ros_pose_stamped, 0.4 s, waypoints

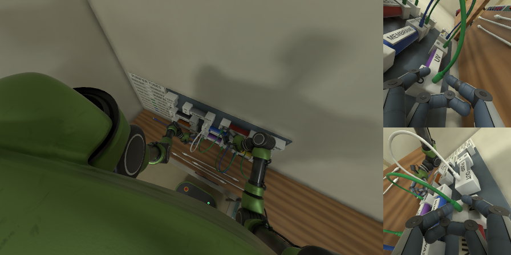R 478 39 1110, 30 85 -43, 59 18 78, 0, tips 0 3 138, 12 35 146, -12 -21 98. L 477 172 875, 36 -92 -16, -52 -5 -85, 0, tips 0 6 142, 12 -39 146, -12 22 98. Base. Camera 92 34 1795, 43 24 -87, 49 -87 0
right_pose: {position: {x: 0.4777, y: 0.0388, z: 1.1101}, orientation: {x: -0.353, y: -0.767, z: -0.533, w: 0.048}}
right_gripper: {position: 0.0000}
right_thumb: {thumb_x: 0.0000, thumb_y: 0.0030, thumb_z: 0.1376}
right_index: {index_x: 0.0115, index_y: 0.0346, index_z: 0.1462}
right_middle: {middle_x: -0.0115, middle_y: -0.0211, middle_z: 0.0977}
left_pose: {position: {x: 0.4773, y: 0.1722, z: 0.8746}, orientation: {x: 0.333, y: -0.686, z: 0.645, w: 0.049}}
left_gripper: {position: 0.0000}
left_thumb: {thumb_x: 0.0000, thumb_y: 0.0062, thumb_z: 0.1422}
left_index: {index_x: 0.0115, index_y: -0.0392, index_z: 0.1458}
left_middle: {middle_x: -0.0115, middle_y: 0.0215, middle_z: 0.0976}
base: {forward: 0.0000, left: 0.0000, turn_left: 0.000}

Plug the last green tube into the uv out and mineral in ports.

right_pose: {position: {x: 0.4796, y: 0.0381, z: 1.1159}, orientation: {x: -0.352, y: -0.765, z: -0.538, w: 0.046}}
right_thumb: {thumb_x: 0.0000, thumb_y: 0.0159, thumb_z: 0.1329}
right_index: {index_x: 0.0115, index_y: 0.0350, index_z: 0.1461}
right_middle: {middle_x: -0.0115, middle_y: -0.0218, middle_z: 0.0976}
left_pose: {position: {x: 0.4770, y: 0.1717, z: 0.8748}, orientation: {x: 0.333, y: -0.686, z: 0.645, w: 0.049}}
left_thumb: {thumb_x: 0.0000, thumb_y: 0.0064, thumb_z: 0.1422}
left_index: {index_x: 0.0115, index_y: -0.0342, index_z: 0.1468}
left_middle: {middle_x: -0.0115, middle_y: 0.0216, middle_z: 0.0977}
base: {forward: 0.0000, left: -0.0001, turn_left: 0.000}
